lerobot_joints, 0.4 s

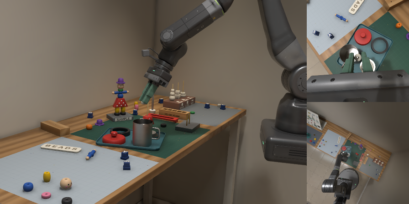R joints -9 36 91 32 28 127, 603 87 161, 41 32 -86, 61 -79 -1, 18. Torso joints 461. Base. Camera 310 1356 458, 19 -95 -23, -98 -21 4
{"j1.pos": -9.0, "j2.pos": 36.0, "j3.pos": 91.3, "j4.pos": 31.9, "j5.pos": 28.4, "j6.pos": 126.5, "grip.pos": 16, "t1.pos": 460.8, "forward.pos": 0.0, "left.pos": 0.0, "turn_left.pos": 0.0}

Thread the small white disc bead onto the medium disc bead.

{"j1.pos": 2.1, "j2.pos": 34.4, "j3.pos": 94.2, "j4.pos": 33.1, "j5.pos": 27.5, "j6.pos": 124.2, "grip.pos": 13, "t1.pos": 460.8, "forward.pos": 0.0, "left.pos": 0.0, "turn_left.pos": 0.0}
